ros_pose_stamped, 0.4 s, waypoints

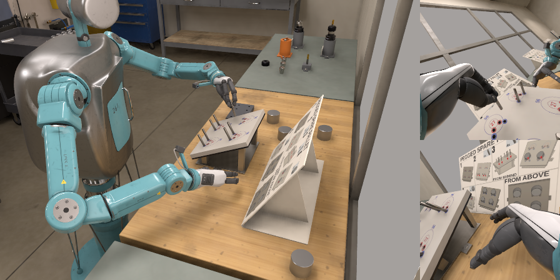R 483 -174 917, 13 84 -53, 98 -19 -6, 96, tips 15 -12 123, 21 106 124, 4 106 125. L 530 67 1055, 29 -71 -64, -30 57 -77, 0, tips 12 -39 124, 21 -45 124, 4 -55 126. Base. Camera 493 -1077 1620, -3 84 -53, 100 2 -3
right_pose: {position: {x: 0.4831, y: -0.1743, z: 0.9171}, orientation: {x: -0.686, y: -0.544, z: -0.354, w: 0.328}}
right_gripper: {position: 0.0960}
right_thumb: {thumb_x: 0.0150, thumb_y: -0.0120, thumb_z: 0.1231}
right_index: {index_x: 0.0212, index_y: 0.1056, index_z: 0.1242}
right_middle: {middle_x: 0.0040, middle_y: 0.1063, middle_z: 0.1253}
left_pose: {position: {x: 0.5304, y: 0.0674, z: 1.0548}, orientation: {x: -0.201, y: 0.883, z: -0.418, w: 0.067}}
left_gripper: {position: 0.0000}
left_thumb: {thumb_x: 0.0119, thumb_y: -0.0388, thumb_z: 0.1242}
left_index: {index_x: 0.0205, index_y: -0.0450, index_z: 0.1237}
left_middle: {middle_x: 0.0042, middle_y: -0.0547, middle_z: 0.1262}
base: {forward: 0.0000, left: 0.0000, turn_left: 0.000}

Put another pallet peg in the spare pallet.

right_pose: {position: {x: 0.4832, y: -0.1742, z: 0.9170}, orientation: {x: -0.686, y: -0.544, z: -0.355, w: 0.328}}
left_pose: {position: {x: 0.5426, y: 0.0624, z: 1.0313}, orientation: {x: -0.203, y: 0.883, z: -0.416, w: 0.072}}
left_thumb: {thumb_x: 0.0152, thumb_y: -0.0459, thumb_z: 0.1223}
left_index: {index_x: 0.0207, index_y: -0.0471, index_z: 0.1241}
left_middle: {middle_x: 0.0047, middle_y: -0.0504, middle_z: 0.1239}
base: {forward: 0.0001, left: -0.0004, turn_left: 0.000}
